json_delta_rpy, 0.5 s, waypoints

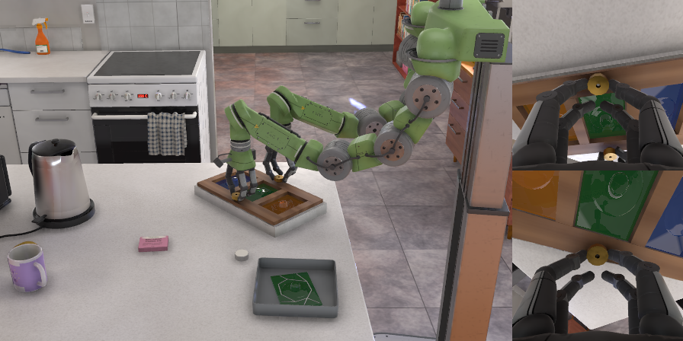R 496 -38 63, 0 0 -100, 94 -34 0, 25, tips 18 -21 147, 18 21 147, -18 13 145, -18 -13 145. L 597 111 63, 0 0 -100, 68 -74 0, 25, tips 18 21 147, 18 -20 147, -18 -10 144, -18 12 144. Base. Camera 229 1769 918, 17 -89 -42, -98 -18 -1

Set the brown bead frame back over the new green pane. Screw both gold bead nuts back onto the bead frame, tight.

{"right": {"position": {"x": 0.2, "y": 0.4, "z": -0.3}, "rotation": {"roll": -0.2, "pitch": 0.0, "yaw": -2.0}, "grip": 0.08, "thumb": {"thumb_x": 0.0, "thumb_y": 3.8, "thumb_z": -1.0}, "index": {"index_x": 0.0, "index_y": -6.1, "index_z": -1.5}, "middle": {"middle_x": 0.0, "middle_y": -1.1, "middle_z": -0.5}, "ring": {"ring_x": 0.0, "ring_y": 1.1, "ring_z": -0.5}}, "left": {"position": {"x": 0.2, "y": 0.7, "z": 0.1}, "rotation": {"roll": 0.1, "pitch": 0.2, "yaw": -1.9}, "grip": 0.08, "thumb": {"thumb_x": 0.0, "thumb_y": -2.0, "thumb_z": -0.6}, "index": {"index_x": -0.5, "index_y": 3.1, "index_z": -0.3}, "middle": {"middle_x": 0.0, "middle_y": -3.6, "middle_z": 1.2}, "ring": {"ring_x": 0.0, "ring_y": 3.7, "ring_z": 1.0}}}
